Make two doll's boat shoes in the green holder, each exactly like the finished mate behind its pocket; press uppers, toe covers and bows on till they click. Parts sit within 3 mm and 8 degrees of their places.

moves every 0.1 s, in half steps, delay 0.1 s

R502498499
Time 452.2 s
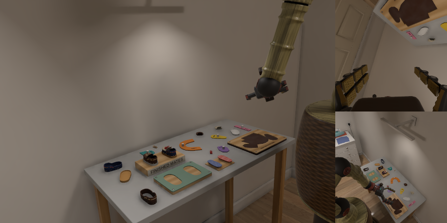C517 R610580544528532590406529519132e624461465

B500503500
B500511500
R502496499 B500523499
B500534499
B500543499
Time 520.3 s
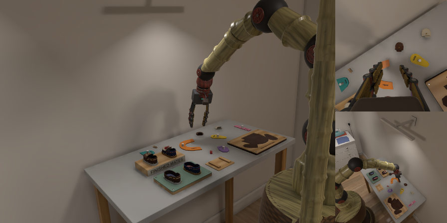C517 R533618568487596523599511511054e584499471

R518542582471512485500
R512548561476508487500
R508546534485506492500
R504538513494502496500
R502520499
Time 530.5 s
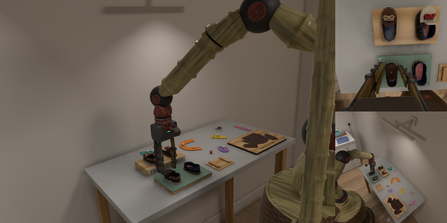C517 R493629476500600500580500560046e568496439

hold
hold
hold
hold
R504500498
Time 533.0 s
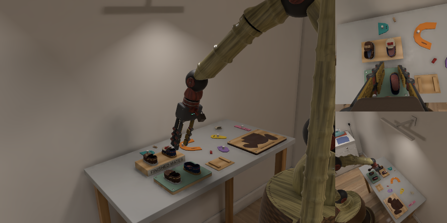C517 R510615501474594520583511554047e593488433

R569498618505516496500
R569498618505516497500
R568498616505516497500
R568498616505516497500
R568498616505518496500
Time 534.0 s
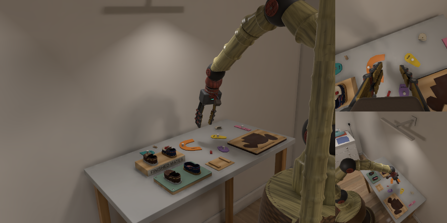C517 R542615560484593532595506531054e592494459

R566500617497514495500
R563506616489512492500e494556603
R559512612480510490500
R550524598473508491500
R540534583471508492500
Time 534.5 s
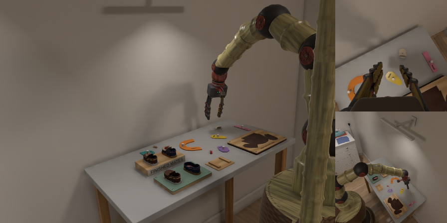C517 R558616590492596525598503520054e592505481

R532546562471506492500
R524552544473504491500
R515552526480502492500
R506544513489502496500
R502526504
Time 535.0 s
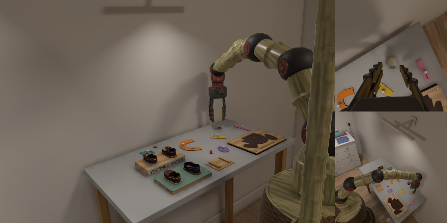C517 R566628606500600501599500515054e590527507

R501510497
hold
hold
hold
hold
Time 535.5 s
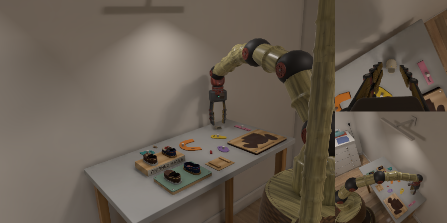C517 R566632606500600500599500515054e590530509

hold
R498494496
R497494495
hold
hold
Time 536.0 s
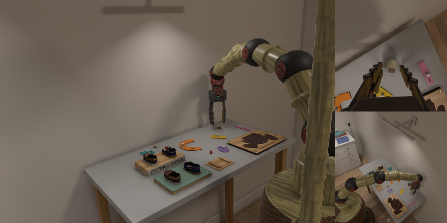C517 R566632606500600500599500515054e590530509

hold
R501502497500504500500
R503510496500506500500
R503518496500508500500
R503520496502506499500
R501520497502504499500
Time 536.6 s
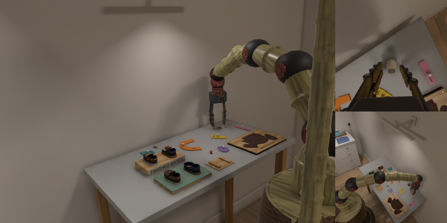C517 R566634606500600500599500511054e590531509

R501516497500502500492
R499510498
R499506498
hold
R500498496
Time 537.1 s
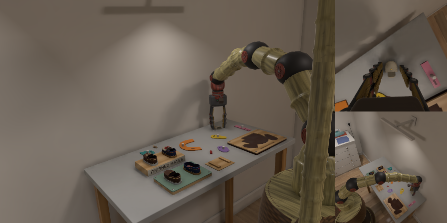C517 R566639606500600500600500509053e589533510

hold
R501496497502500499481
hold
hold
hold
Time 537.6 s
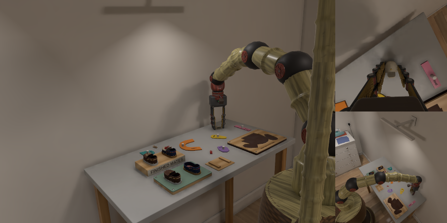C517 R566639606500600500600500509040e589533510

hold
hold
hold
hold
hold
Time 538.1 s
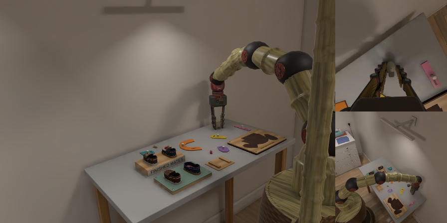C517 R566639606500600500600500509029e589533510

R498476496
R499454494501498502500
R494424483512496503500
R489410463523496507500
R479414439533494508500
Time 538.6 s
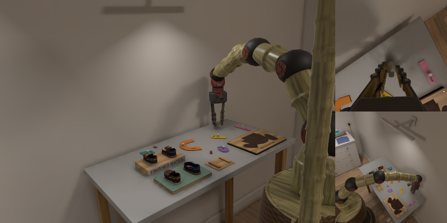C517 R566632605499600503599500511028e590527506

R473432422538492510500
R468454411537490508500
R459468398528488507500
R452482383516486506500
R448494374505484502500
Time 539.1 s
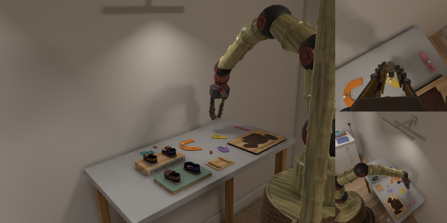C517 R559617586490594532598504519028e593502475

R448496374500484500500
R446496375496482500500
R446496375496482500500
R446496375496480500500
R448496374495480498500
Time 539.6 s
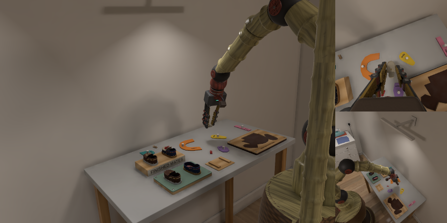C517 R546616554485593533594504532028e594493453

R448496376494480501500
R447496377494482501500
R447498377491482500500
R447496377488482497500
R446498380483484493500
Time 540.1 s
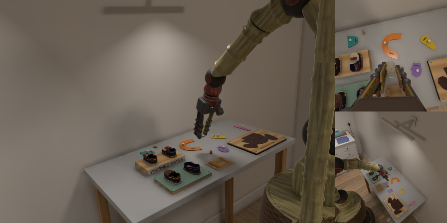C517 R532616523481594528588504547028e596488437

R443500383475486485500
R446512393472488480500
R451524408471490476500
R464536431476492478500
R476540451480494483500
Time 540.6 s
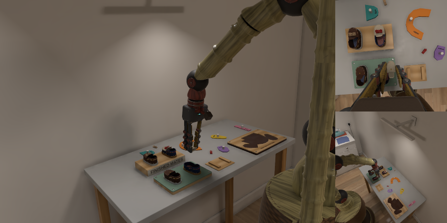C517 R519619495492599509583502556028e590488436

R490538474488498490500
R497530490
R501516497
hold
hold
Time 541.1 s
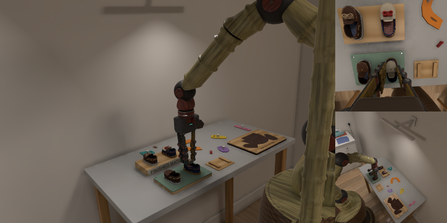C517 R515628488500600500582500558032e580491441

hold
hold
hold
R503496501
R505498502
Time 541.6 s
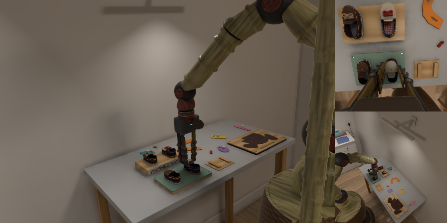C517 R515628488500600500582500558038e580491441

hold
hold
R503496501
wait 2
R502500499500498500507
R504504498
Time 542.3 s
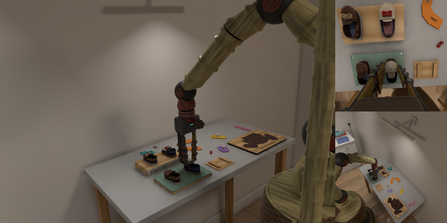C517 R516628488500600500582500558039e580491441

R504508500
R504508500
R503506501
R502504499
hold
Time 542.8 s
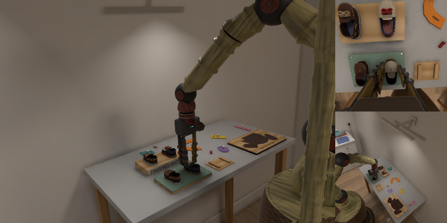C517 R516631488500600500581500558039e579492442

hold
hold
R504498498500500500510
R504498498500500500509
hold
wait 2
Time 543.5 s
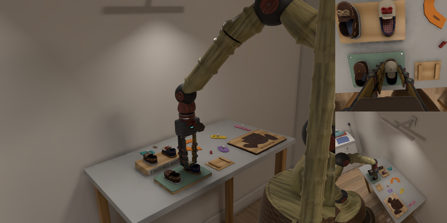C517 R516631488500600500581500558041e579492442

R503496501
R501492502
R499486503
R495484507500498500500
R491488513
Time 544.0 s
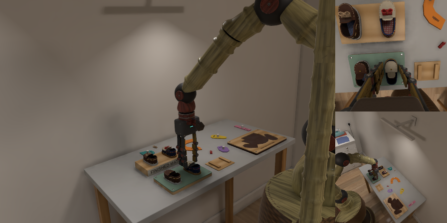C517 R515630489500600500581500559049e579492442

R492494515
hold
hold
hold
R504496498501500502464
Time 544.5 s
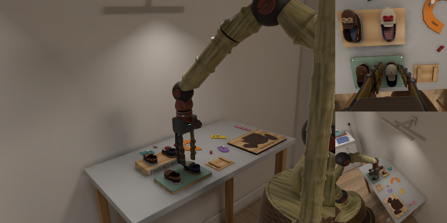C517 R514629491500600500581500559049e578493443

hold
hold
hold
hold
hold
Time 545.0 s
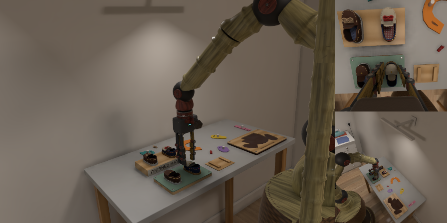C517 R514629491500600500581500559038e578492443

hold
hold
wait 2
R502498499
R502504499
R502508499
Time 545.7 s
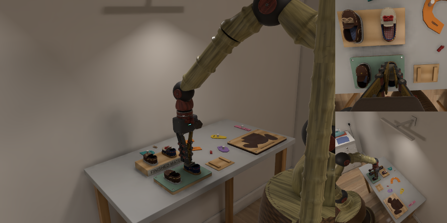C517 R514629491500600500581500559013e578492443

R503512501
R503512501
R504518500
R504524498
R504526498
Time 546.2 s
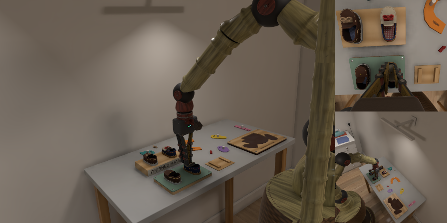C517 R514631491500600500581500559013e577493444

R504528498
hold
hold
R504512500
R504492500500498500525
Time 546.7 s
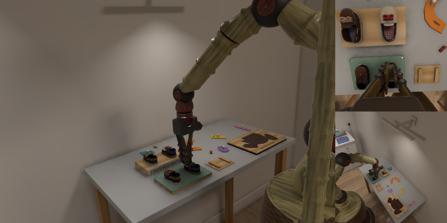C517 R514631491500600500581500559013e576494444

R502464504501496502500
R498436510505488506500
R486426531517474516500
R473440553527456524500
R460464573535442527500
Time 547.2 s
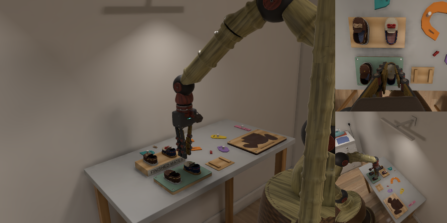C517 R512621494495600504575501566026e582490440

R454482583539434521500
R450492584536430509500
R450494584530428497500
R451498582525428488500
R451498582523428484500
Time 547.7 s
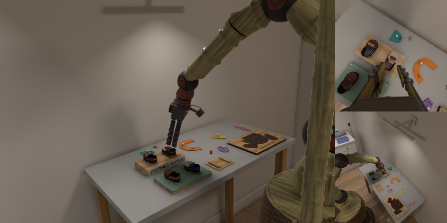C517 R500616513474594522528485595038e583491443

R451498582522428481500
R449496583516428479500
R448502585509430473500
R446510586501432470500
R450522580495438471500
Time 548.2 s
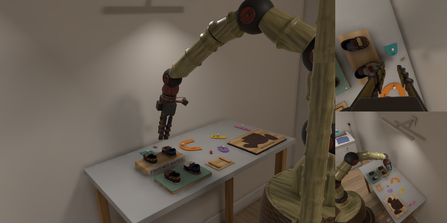C517 R487617535478595520464473589038e569499458

R456532570490448474500
R468540553488460479500
R478542537489470483500
R490538520494484492500
R497530508499494498500
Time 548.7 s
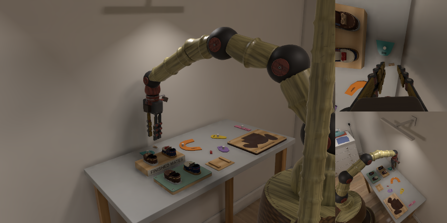C517 R476626551495600505425493566038e550519478

R503514501
hold
R502496499500500500500
hold
hold
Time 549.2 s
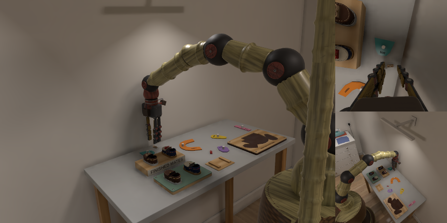C517 R475630552496600504424494564038e548523480

R502506499
R504516498501498502500
R505526496
R505528497500496500500
R504524498
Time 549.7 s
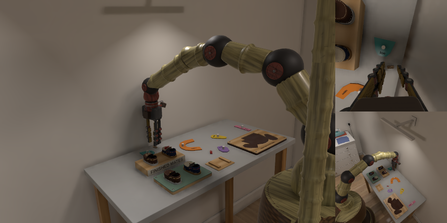C517 R475634552496600504423494563038e548524481

R504520498500498500494
R504512498
R504506498
R502500499
hold
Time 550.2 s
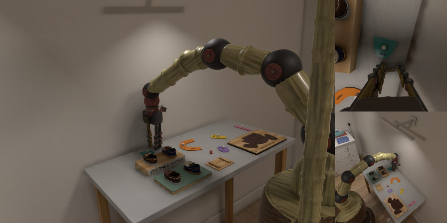C517 R475639552496600504422494562038e547526481

R502498499500500500487
Re502534499
Re501534497
hold
hold
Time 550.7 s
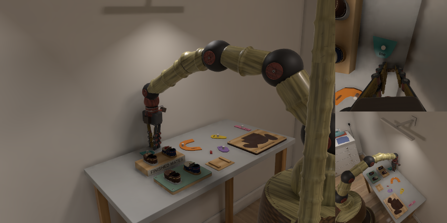C517 R475639552496600504422494562024e547528481

hold
R504478498
R504458498501502502500
R505430488507514510500
R513416472512528516500
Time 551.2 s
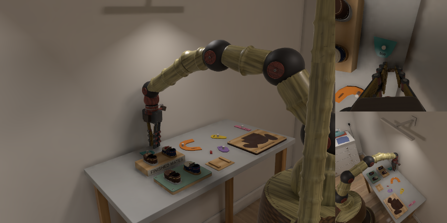C517 R475636552496600504422494563023e548527480

R518412449515540526500
R524426430517546534500
R528450415510554535500
R530464405501560530500
R529480399490564525500
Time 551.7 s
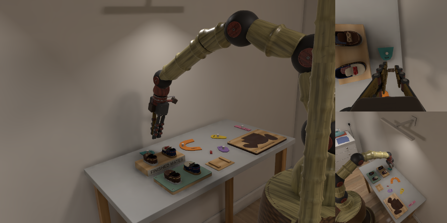C517 R480618538477595521452470583023e565505460

R528492397479566521500
R527496400476568519500
R528498402472568516500
R527496400471568514500
R529496399469568509500
